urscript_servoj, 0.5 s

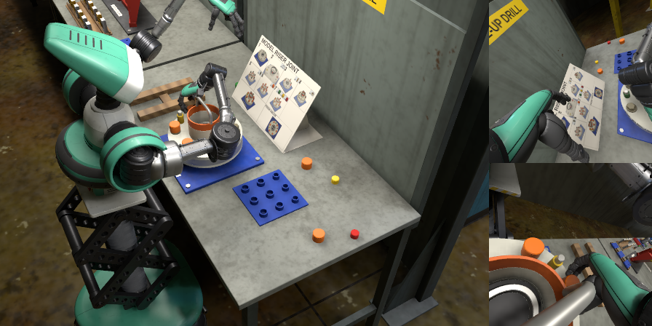R joints 85 1 -78 75 106 -78 -59, 385 174 957, 2 1 -100, -64 76 -1, 36, tips 14 22 124, 24 71 125, 6 74 125, -10 43 56, -22 42 51. L joints 90 32 -25 69 72 -109 -24, 577 250 1209, 0 1 -100, -65 76 1, 96, tips 15 12 123, 23 -106 124, 7 -106 125, -10 -40 66, -22 -39 60. Torso joints 249. Base. Camera -206 -1309 2220, 35 63 -70, 87 -49 -1
servoj([1.4854, 0.0202, -1.3610, 1.3166, 1.8551, -1.3605, -1.0384]) # right
rq_move(160) # right
set_thumb([0.014, 0.022, 0.124]) # right
set_index([0.024, 0.071, 0.125]) # right
set_middle([0.006, 0.074, 0.125]) # right
set_ring([-0.010, 0.043, 0.056]) # right
set_little([-0.022, 0.042, 0.051]) # right
servoj([1.5731, 0.5631, -0.4444, 1.1975, 1.2512, -1.8941, -0.4109]) # left
rq_move(0) # left
set_thumb([0.015, 0.012, 0.123]) # left
set_index([0.023, -0.106, 0.124]) # left
set_middle([0.007, -0.106, 0.125]) # left
set_ring([-0.010, -0.040, 0.066]) # left
set_little([-0.022, -0.039, 0.060]) # left
set_torso([0.249])
set_base([0.000, 0.000, 0.0000])

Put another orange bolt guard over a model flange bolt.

servoj([1.6217, -0.0072, -1.2873, 1.2823, 1.9471, -1.4544, -0.9777]) # right
rq_move(119) # right
set_thumb([0.015, 0.014, 0.124]) # right
set_index([0.024, 0.079, 0.125]) # right
set_middle([0.006, 0.079, 0.125]) # right
set_ring([-0.010, 0.041, 0.063]) # right
set_little([-0.021, 0.039, 0.057]) # right
servoj([1.5751, 0.5627, -0.4445, 1.1962, 1.2512, -1.8948, -0.4110]) # left
set_thumb([0.016, 0.012, 0.123]) # left
set_middle([0.007, -0.107, 0.125]) # left
set_little([-0.021, -0.039, 0.060]) # left
